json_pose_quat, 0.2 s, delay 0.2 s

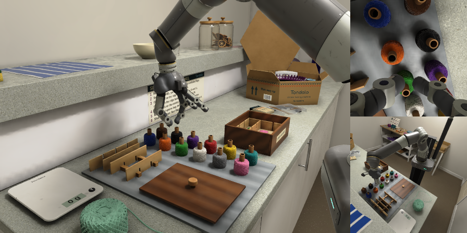R 613 -289 129, -6 -8 -99, -59 -80 11, 10, tips 0 -17 176, 30 121 160, 0 15 178, -30 125 157. Base. Camera 284 567 442, 33 -89 -31, -94 -35 -1
{"arm": {"position": [0.613, -0.289, 0.129], "rotation": [0.050, 0.948, -0.314, -0.017], "gripper": 0.010, "thumb": [0.000, -0.017, 0.176], "index": [0.030, 0.121, 0.160], "middle": [0.000, 0.015, 0.178], "ring": [-0.030, 0.125, 0.157]}, "base": [0.000, 0.000, 0.000]}

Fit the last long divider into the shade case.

{"arm": {"position": [0.654, -0.254, 0.127], "rotation": [0.048, 0.890, -0.453, -0.026], "index": [0.030, 0.125, 0.157], "middle": [0.000, 0.016, 0.178], "ring": [-0.030, 0.124, 0.157]}}
